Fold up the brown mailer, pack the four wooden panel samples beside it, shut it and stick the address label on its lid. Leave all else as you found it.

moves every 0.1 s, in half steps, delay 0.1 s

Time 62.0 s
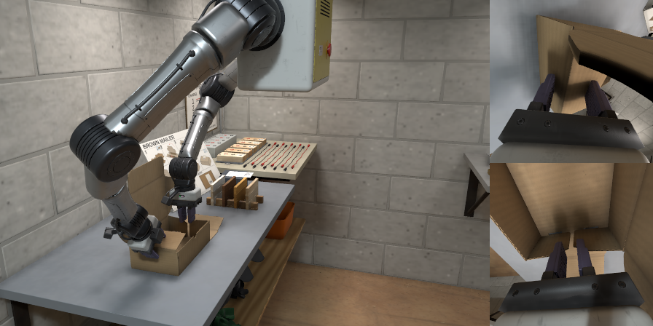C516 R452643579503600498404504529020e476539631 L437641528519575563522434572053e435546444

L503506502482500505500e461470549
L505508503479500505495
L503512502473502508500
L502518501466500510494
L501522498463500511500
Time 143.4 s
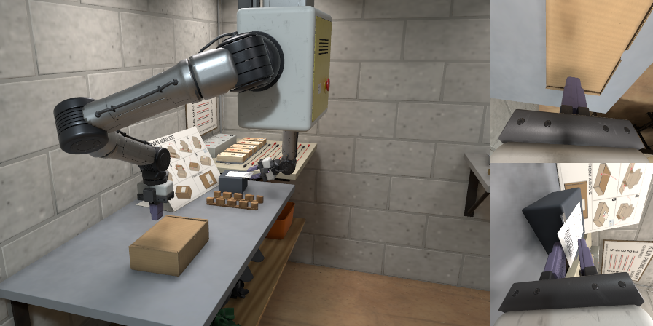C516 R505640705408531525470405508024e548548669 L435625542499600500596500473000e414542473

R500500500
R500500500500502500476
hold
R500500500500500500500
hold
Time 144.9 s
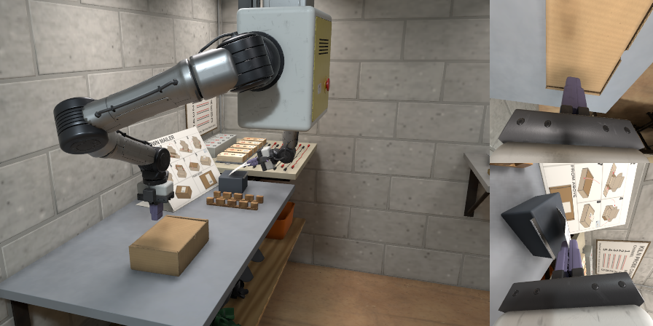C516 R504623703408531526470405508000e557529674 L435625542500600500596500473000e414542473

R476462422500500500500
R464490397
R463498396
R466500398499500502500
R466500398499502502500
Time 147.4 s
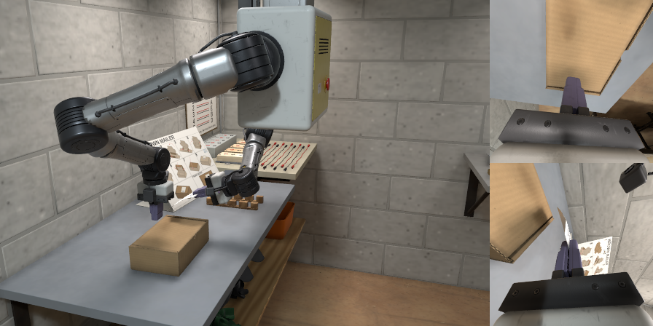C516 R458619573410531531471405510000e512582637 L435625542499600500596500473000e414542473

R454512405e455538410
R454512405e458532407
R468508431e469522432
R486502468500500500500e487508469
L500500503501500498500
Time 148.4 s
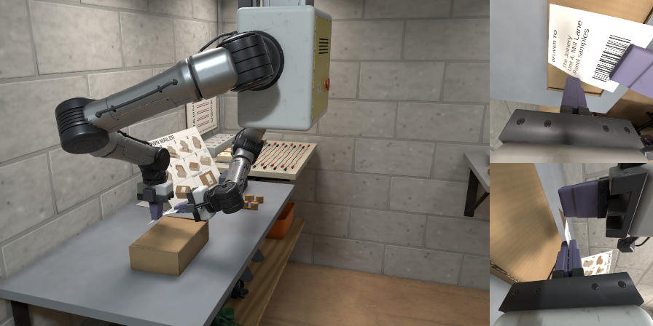C516 R449624555410531532471405509000e504589618 L435625547499600499596500473000e414543478

R527544489502498511500 L505504577503500502500
R527550492504498512500 L501504544
R518548495504500512500e512514476 L501506516
R509544497505500511500e504510476 L499534502
R504538498503500509500 L501562498
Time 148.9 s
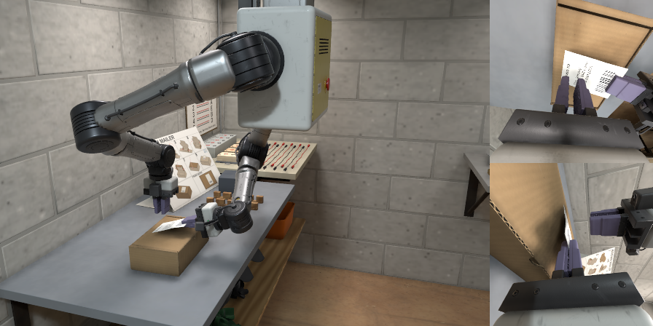C516 R454635553407520532481402506000e508593612 L436629558498600500596502474012e417546487

R503524500 L504568498
L503554500
R497500500500500500500 L500536500
L500522500
R499496502 L500512500
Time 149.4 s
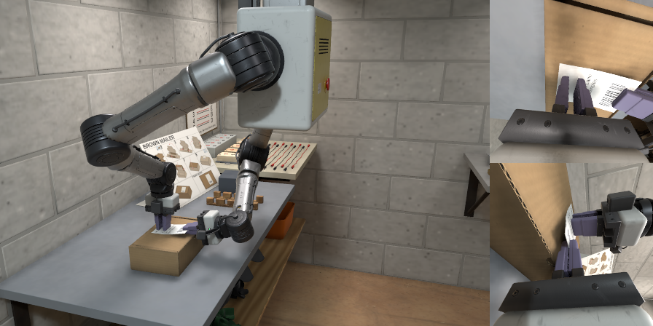C516 R455638553407518532483402505000e508594610 L436640558499600500596502473012e421553489

R500492500500500500514 Le501500506
R500494500
hold
hold
hold
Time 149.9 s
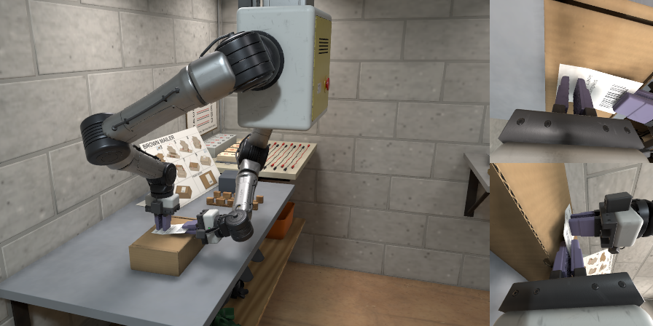C516 R454637553407517533483402505013e508593611 L436641558498600501596502473012e421553489

hold
R506500499
R522500493
R544496486 L503506500
R569490482e554518499 L512490496
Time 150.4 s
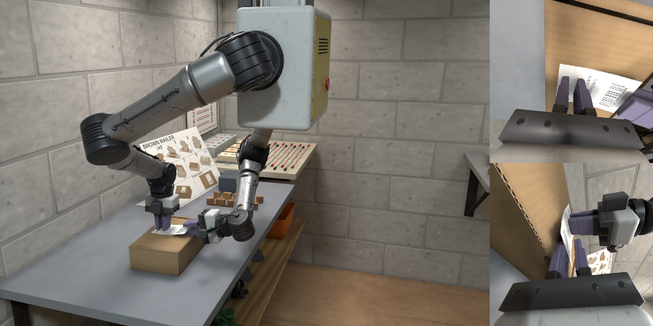C516 R458637552407517533484401505014e510594610 L436641558498600501596502473012e421553489

R582482487499500494500e586522506 L525476493
R573474504496498485500e576508531 L540480489
R549468527493498475500e546488554 L545496488
R534466546491498472500e526478567 L535520492
R536466547490496469540e524474570 L517532497
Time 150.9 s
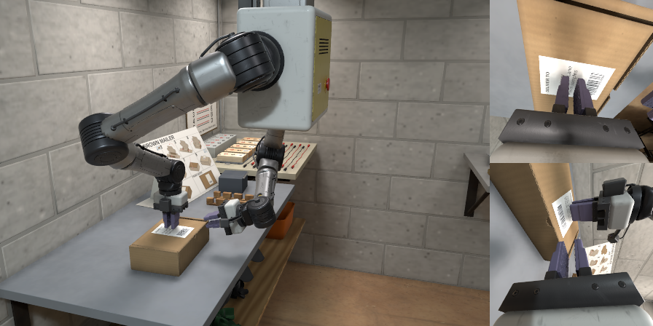C516 R474630555411533530468406510014e525595620 L445639555498600501596502473012e421553488

R537468545490496469540e522472569 L507526497
R536466547490498469540e522468566 L504508498
R535466548490498469540 L512490496
R536468547492496470540 L525472493
R536468547492496470540 L538476490
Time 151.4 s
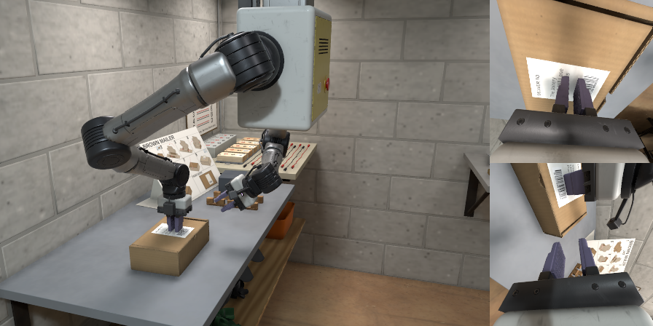C516 R483621567423560523442420516036e531586637 L448638554498600501596502473012e421554487

R532468544491498472540 L545498488
R521480529494500481540 L538524490
R510494510497500493540 L521534495
L505524496
L500504497
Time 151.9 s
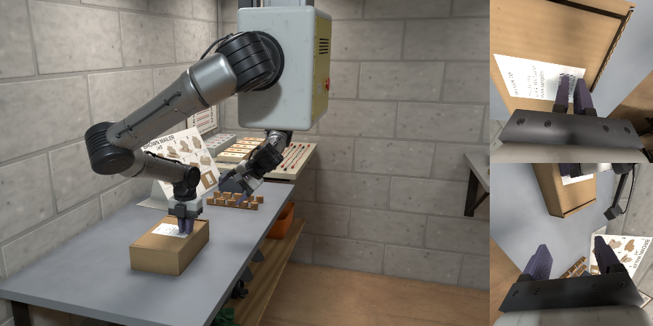C516 R488617573432571519432429519076e534580645 L455641553498600501596502473012e423558487

L499472494
L498436486498500499540e474460484
L495424462500500500540e466450464
L491440435500500500540e471456441
L493456415500500500540
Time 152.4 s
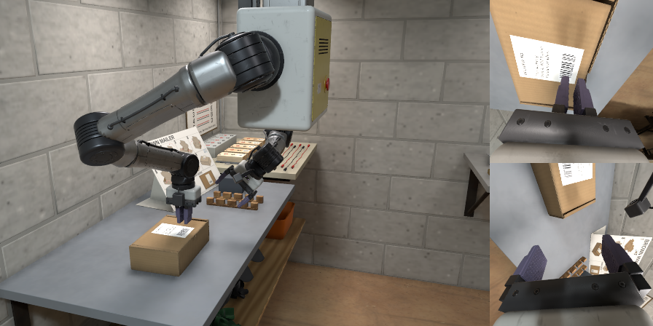C516 R488617573432571519432429519094e534581644 L454630548498600501596502473015e419551484

L494462411498500499540
L494464411498500499540
L493466412500500500540
R500500500 L492466409500500500540
L493468415498500499539e501460415
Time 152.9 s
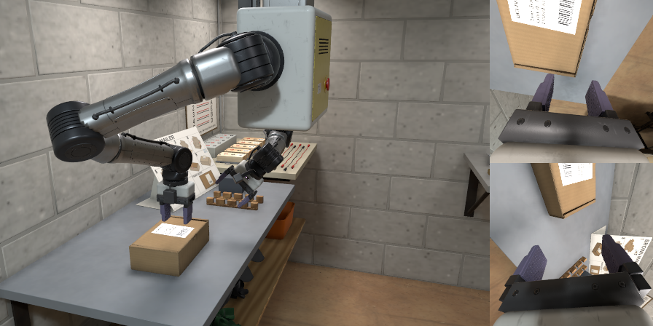C516 R488617573432571519432429519094e534581645 L453619522498600501596502473064e415541457

L495478448e501470447
L499492480e501488481
L502500501e500500500
Le499500502
hold
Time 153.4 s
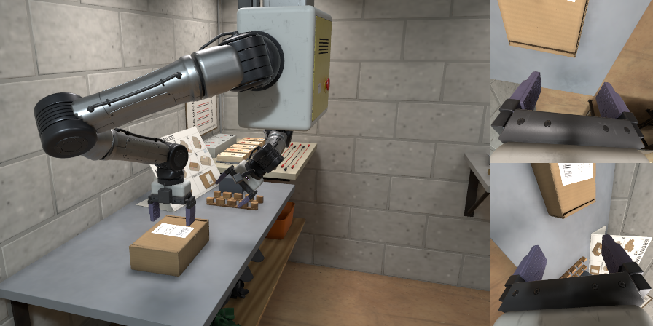C516 R488617573432571519432429519094e534581644 L452616515499600500596501473094e415537450

hold
hold
hold
hold
hold
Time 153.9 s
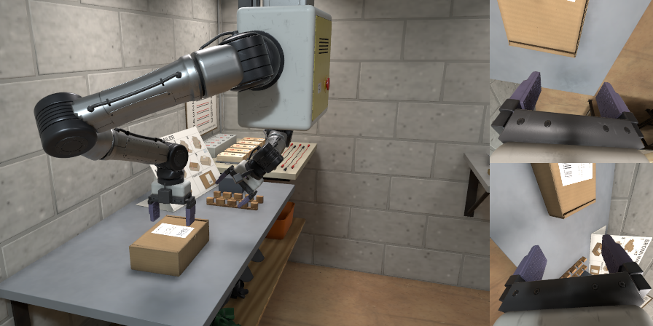C516 R488617573432571519432429519094e534580644 L452616515499600500596501473094e415537450

hold
hold
hold
hold
hold
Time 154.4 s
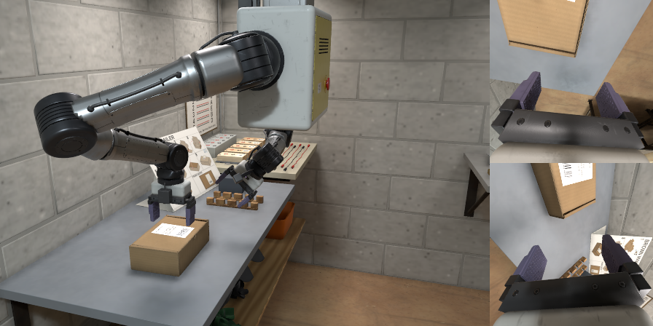C516 R488617573432571519432429519094e534580644 L452616515499600500596501473094e415537450

done
